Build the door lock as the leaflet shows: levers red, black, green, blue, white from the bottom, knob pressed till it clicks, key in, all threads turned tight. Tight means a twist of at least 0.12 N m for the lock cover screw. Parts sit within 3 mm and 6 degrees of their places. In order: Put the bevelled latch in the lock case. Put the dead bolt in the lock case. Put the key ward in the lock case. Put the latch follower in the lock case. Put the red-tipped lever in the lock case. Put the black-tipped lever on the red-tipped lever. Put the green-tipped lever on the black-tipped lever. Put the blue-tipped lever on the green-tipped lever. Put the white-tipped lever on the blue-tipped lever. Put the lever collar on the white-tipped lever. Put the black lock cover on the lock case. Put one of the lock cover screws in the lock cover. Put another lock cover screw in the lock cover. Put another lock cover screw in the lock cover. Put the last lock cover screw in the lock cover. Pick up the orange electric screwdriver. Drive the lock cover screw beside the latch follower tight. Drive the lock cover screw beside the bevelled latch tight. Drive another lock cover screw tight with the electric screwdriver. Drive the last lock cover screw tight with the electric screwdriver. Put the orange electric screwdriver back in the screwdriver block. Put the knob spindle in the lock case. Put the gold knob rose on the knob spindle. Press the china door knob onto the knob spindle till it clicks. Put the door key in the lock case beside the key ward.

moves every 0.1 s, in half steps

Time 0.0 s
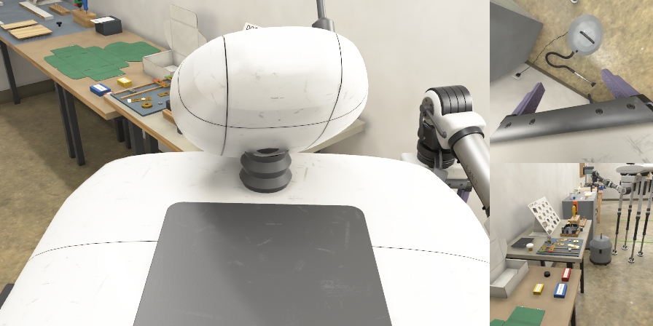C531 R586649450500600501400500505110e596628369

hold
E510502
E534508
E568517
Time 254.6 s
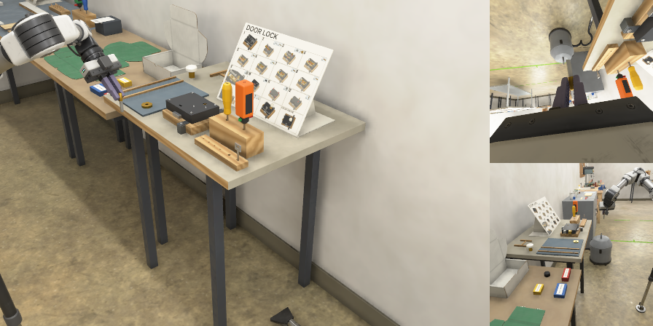C531 R408658616554572456563500578010e381592555

B519501500
B531501500
B543502501
B553502501
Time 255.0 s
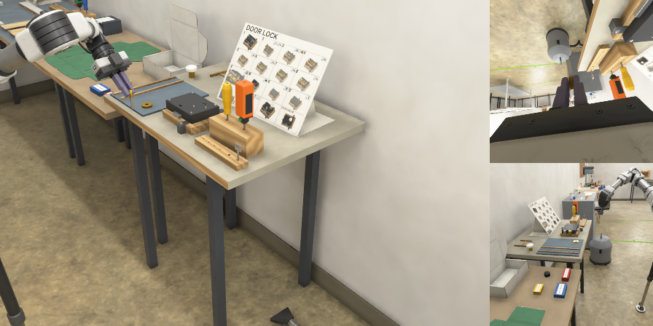C531 R415658622555572456563500578010e390591562

B560502501
B565502501
B567503501
R500500500 B568503501
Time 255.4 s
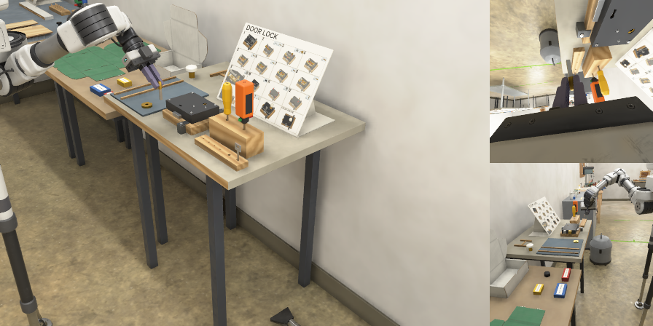C531 R438658641555572457562500578010e411591579

B566503501
B562502501
B556502501
B548502501
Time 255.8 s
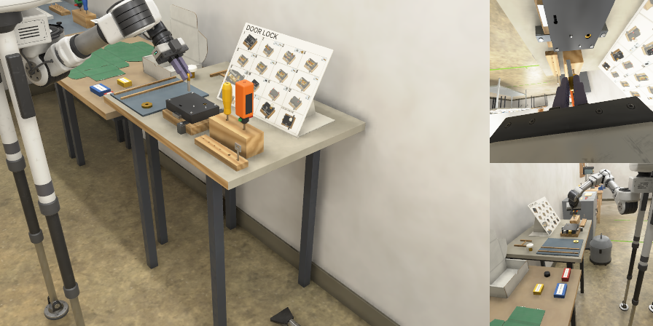C531 R458658658555572456562500578010e431591597

B538502500
B526501500
B514500500
hold
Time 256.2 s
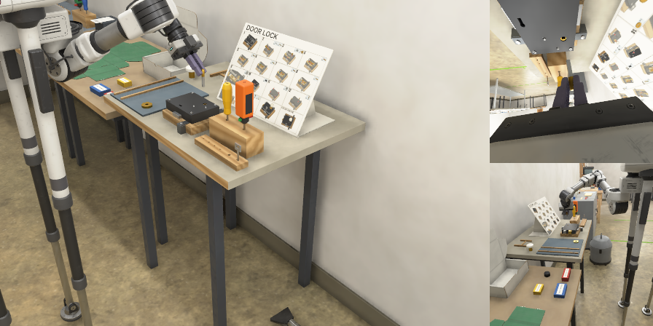C531 R467658666555572456562500578010e440591604

hold
hold
hold
hold
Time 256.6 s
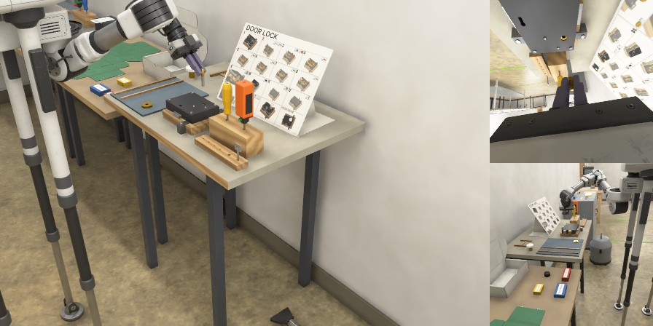C531 R467658666555572457562500578010e440591604

hold
hold
R500508500
R501520498
R502534497
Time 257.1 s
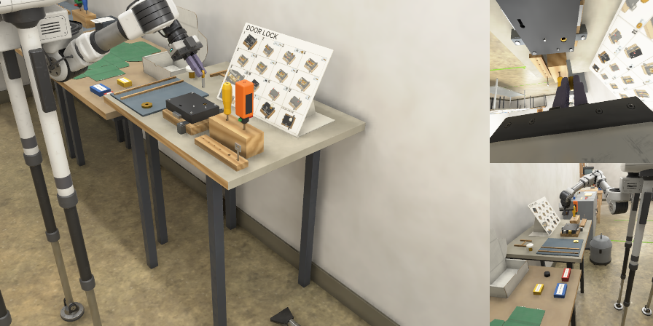C531 R467660666555571456562500578010e441592605

R502540497500498500500
R501540498
R500536497
R501530498
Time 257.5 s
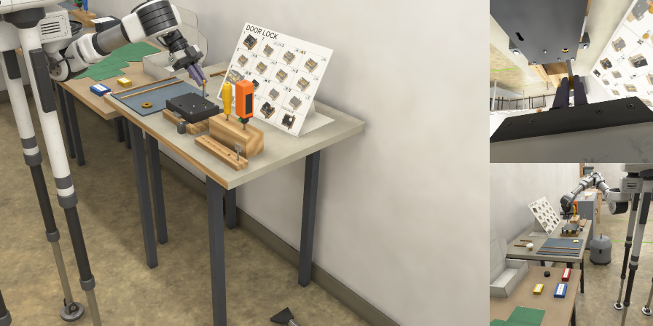C531 R467668665555571457562500579010e443596605

R501526498
R500520500
R497516500
R499508502
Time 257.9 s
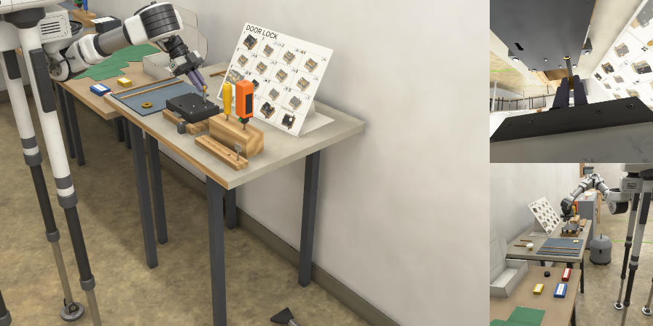C531 R467672665555571457562500579010e444598606

R500502500
hold
hold
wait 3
R500504500
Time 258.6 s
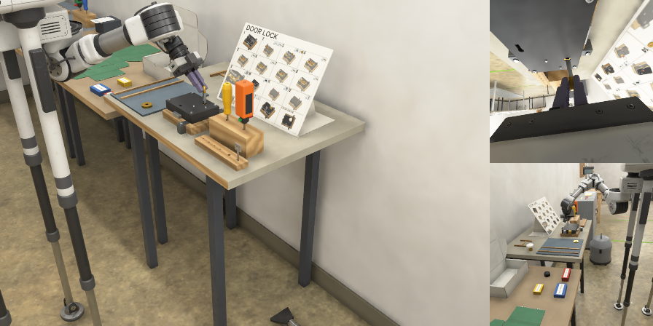C531 R467673665555571457562500579010e444598606

R500510500
R500510500
R500506500
R500504500
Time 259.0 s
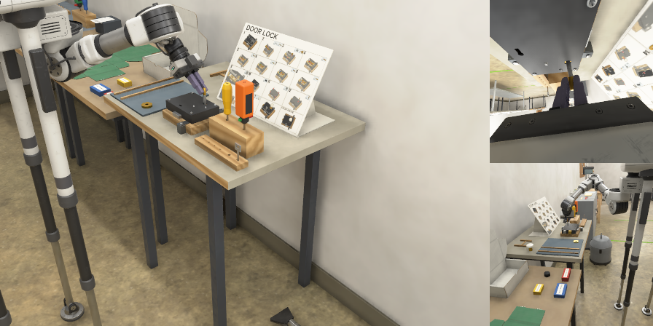C531 R468675665555571457562500579010e445599607

R500506500
hold
hold
hold
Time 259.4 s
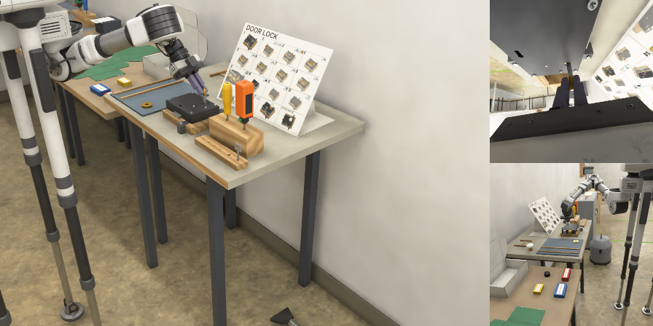C531 R468675665555571457561500579010e445600607

R500508500
R500518500
R500524500
R499522502
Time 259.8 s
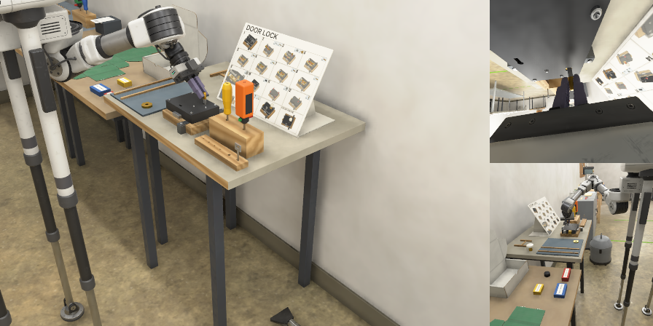C531 R468679665555571457562500579010e446601608

R499516502
R500510500
R500504500502500501500
hold
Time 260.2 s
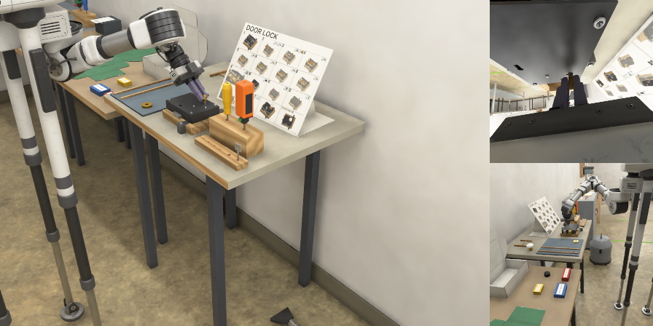C531 R468681665555572457562500579010e447603608

hold
R499500502500500500510
hold
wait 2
R500500500
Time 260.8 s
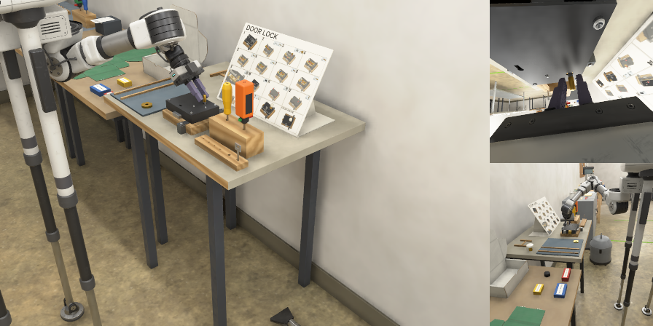C531 R467681665555572457562500579020e447603608

hold
hold
hold
hold
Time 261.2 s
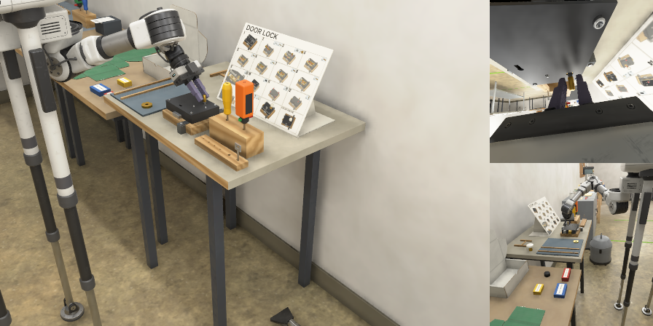C531 R467681665555572457562500579020e447603608

hold
hold
hold
hold
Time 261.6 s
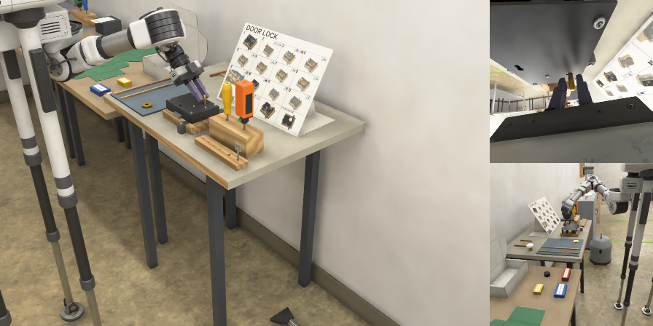C531 R467681665555572457562500579020e447603608

hold
hold
hold
R500484500
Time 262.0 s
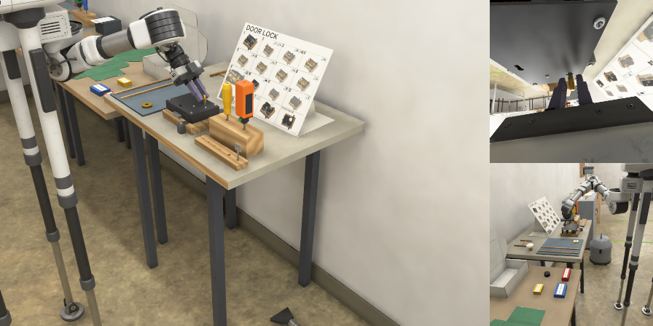C531 R467681665555572457562500579020e447603608

R496466502502500501534
R473450512508502509500e488484483
R445448523515506519500
R413478539522508527500
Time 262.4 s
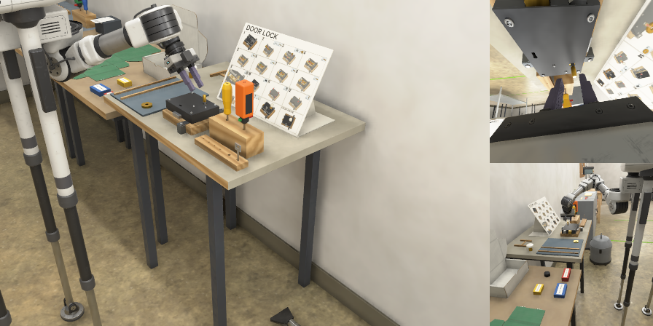C531 R460671668547579462564499577038e445599605

R386514551527510533500
R372536559532512537500
R370540559535512539500
R370540559535512539500
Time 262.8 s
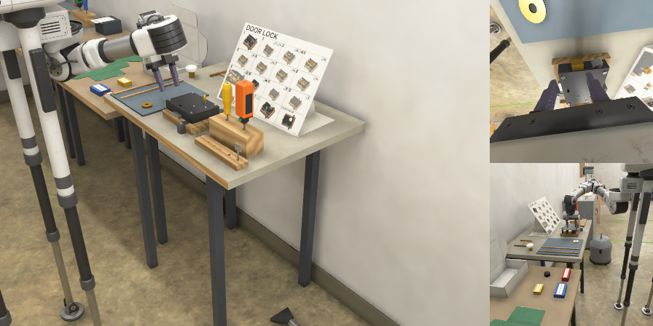C531 R434678680522595480569499572054e448608607

R372542559533512535500
R390552552531510531500
R414560540525508527500e517578508
R450552522517506518500
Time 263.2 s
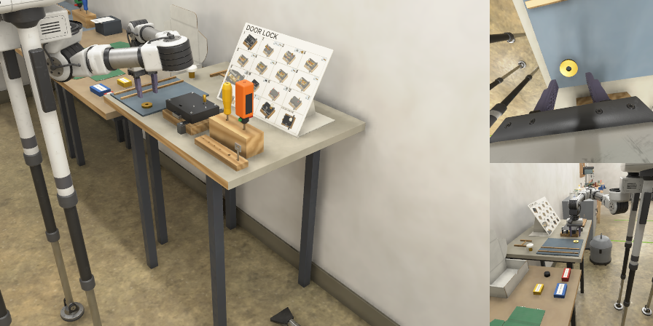C531 R413688690501600499574500567054e453622610

R480538510
R496520502
hold
hold
hold
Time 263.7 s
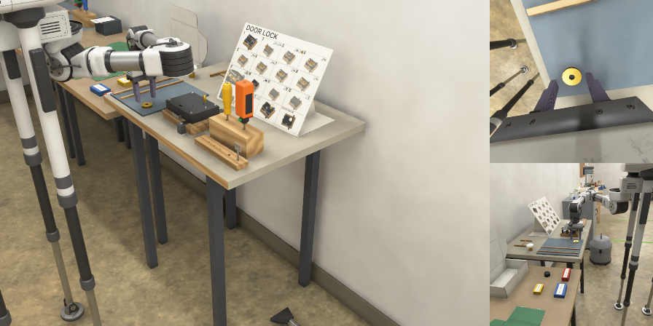C531 R412692690500600500574500567054e453626610

hold
R501514498
R504526498
R504526498
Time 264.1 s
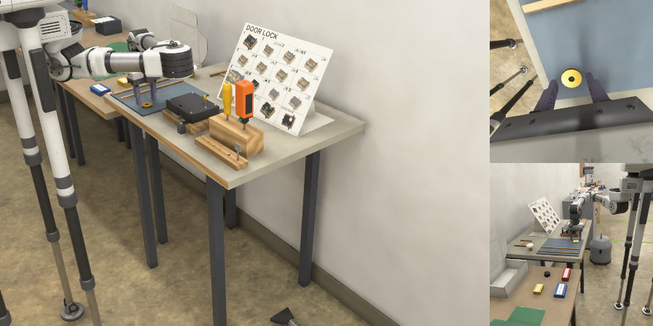C531 R413695690500600500574500567054e453628610

R501520498
R500514500
R500510500
hold
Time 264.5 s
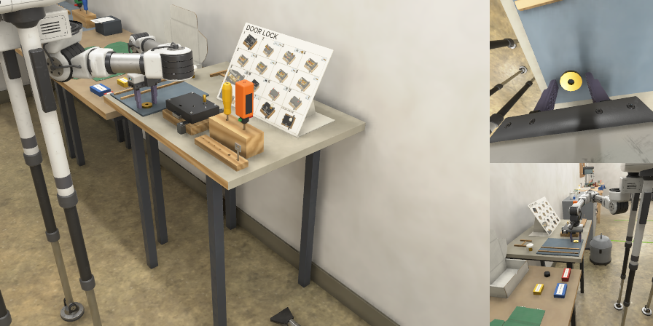C531 R413698690500600500574500567054e453629610

R500502500
R500500500500500500460
R500500500500500500460
R500500500500500500460
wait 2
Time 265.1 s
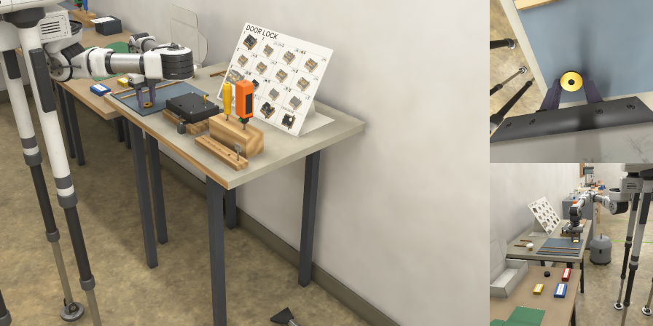C531 R413698690500600500574500567040e453629610

R500500500500500500460
hold
hold
R500484500
R505466496500502500500
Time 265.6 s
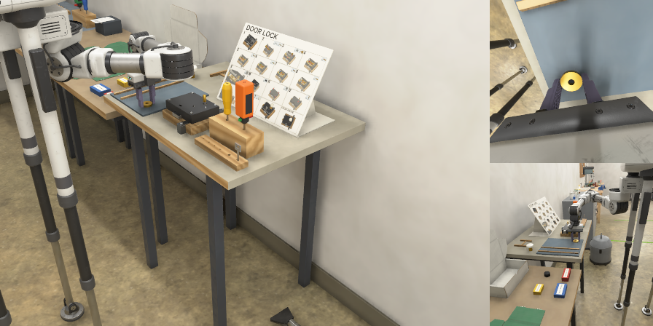C531 R413696690500600500574500567039e453629610

R527448488500516500500
R553438477500532500500
R578438464500544500500
R597444455500550500500
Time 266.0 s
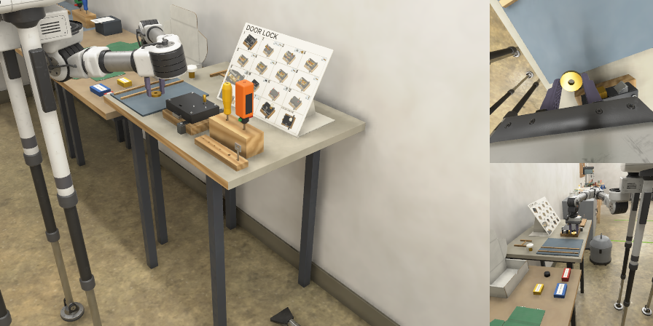C531 R425684684500600501588500547039e449623599

R605450452498554499500e463486424
R606454453498558499500e464484438
R606454453498558499500
R606454453498558499500
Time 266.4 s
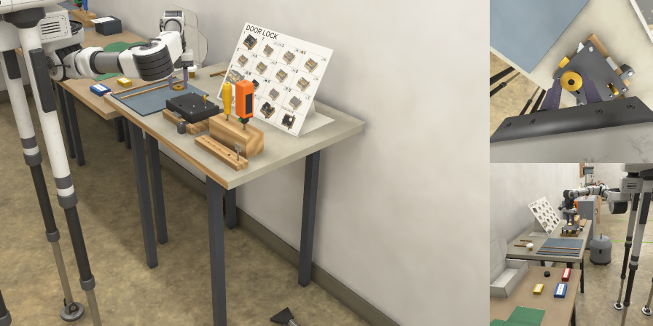C531 R448674674500600500600500507039e441619585

R605458452500556500500
R601470454500554500500
R578498464498542499500
R551526476498528499500
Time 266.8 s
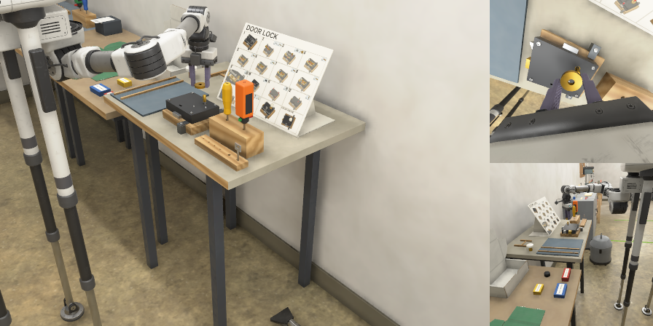C531 R466670665499600500596500473039e437616580

R524534491500514497500
R510528497
R500516500
hold
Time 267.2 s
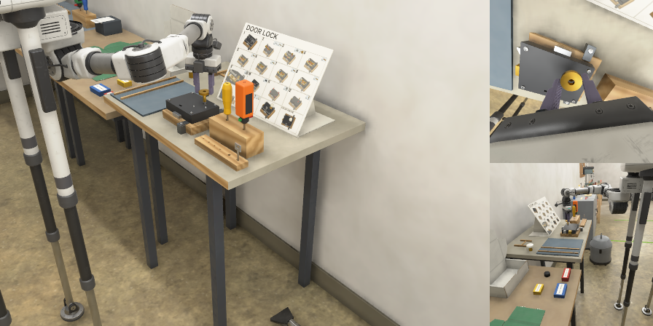C531 R468675664501600500595499469039e437618579

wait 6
R501502498
R502506497
R501512498
R500522500
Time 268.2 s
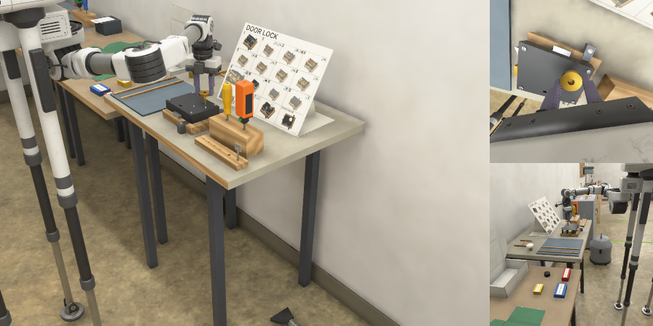C531 R468676664501600500595499469039e437619579

R500530500
R500532500
R500532500
R499522502
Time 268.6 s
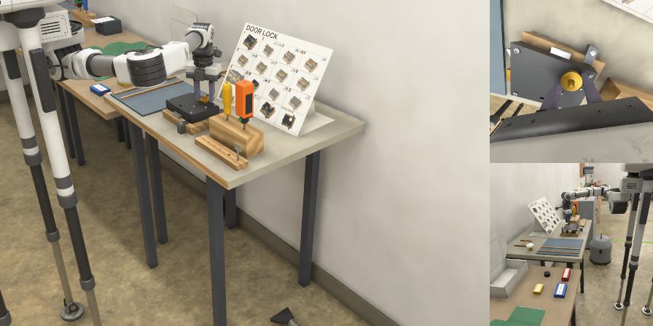C531 R468683664500600500595500469039e438622579

R500514500
R500506500
hold
hold
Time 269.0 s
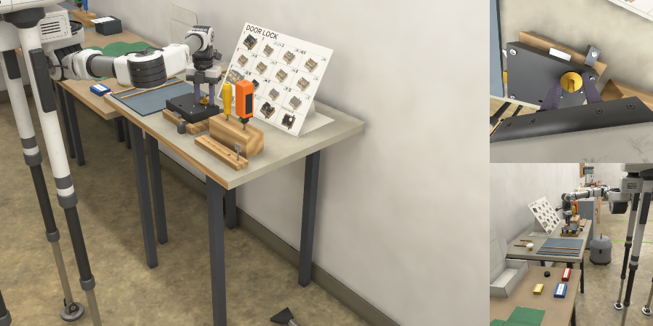C531 R468684664501600500595499469039e438623579

R500500500499500502510
R500500500499500502506
hold
hold
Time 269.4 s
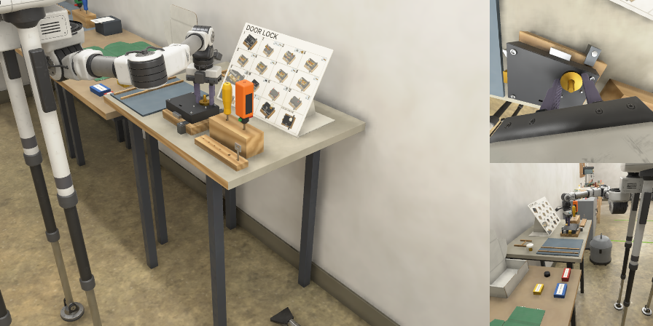C531 R468684664500600500595500469044e438622579

hold
hold
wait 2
R500484500
R498466506500500500517
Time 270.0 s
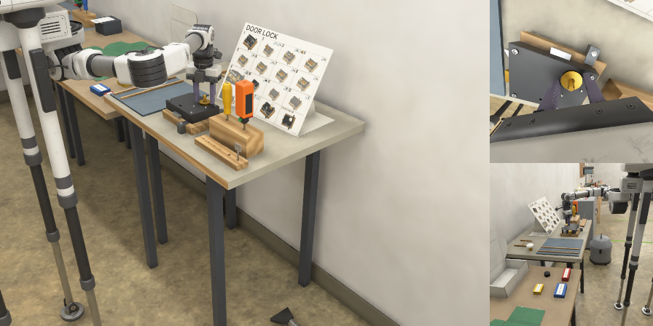C531 R468682664500600500595500469045e438622579

R492452537497500500500
R484450573493500502500
R479464607490500503500
R475482622489500504500
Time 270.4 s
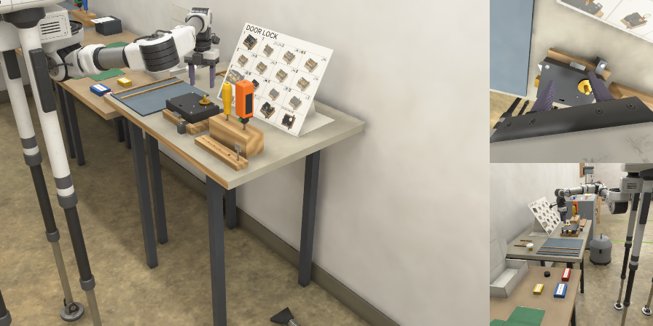C531 R465674681498600495595500469062e445615592

R473494628489500504500
R473496628488500503500
R475496629489500502500
R475496629489500502500
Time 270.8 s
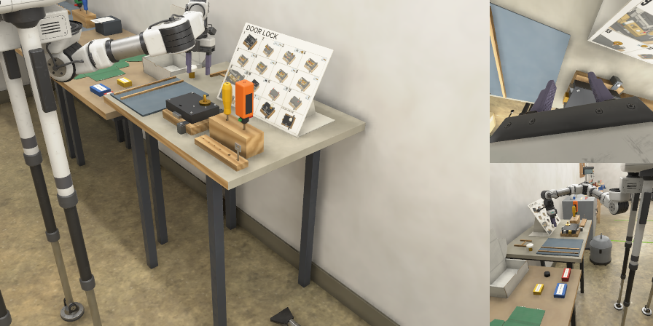C531 R459673708496599486595500469062e453613622

R473496628490500503500
R473496628489500504500
R475496629489500504500
R473496631490500503500
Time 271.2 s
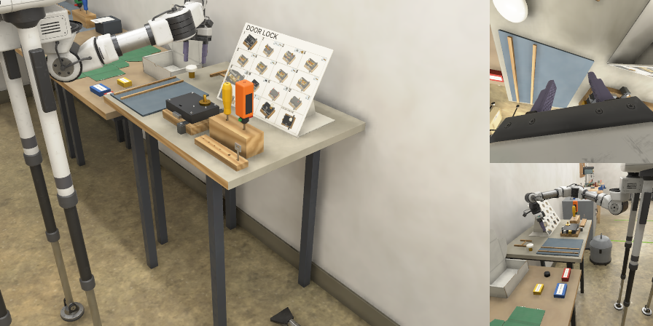C531 R454672735492597478595501469062e451614654

R473496631490500503500
R474502626490500503500
R478520611492500501500e420522638
R484540591493500500500e419530617
